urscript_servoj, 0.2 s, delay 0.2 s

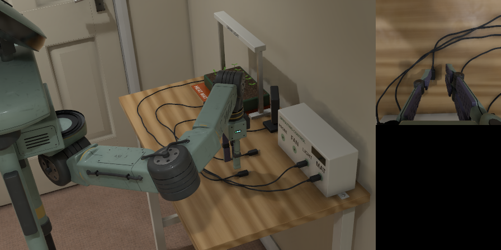R joints 60 103 -82 112 -75 92 -125, 675 -22 876, -1 0 -100, 4 100 0, 32. Torso joints 596. Camera 208 -1187 1811, 24 81 -54, 94 -34 -9
servoj([1.0539, 1.7957, -1.4390, 1.9474, -1.3066, 1.6084, -2.1867])
rq_move(187)
set_torso([0.596])

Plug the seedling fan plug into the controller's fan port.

servoj([0.8239, 1.7961, -1.4897, 1.7193, -1.3356, 1.6100, -2.2191])
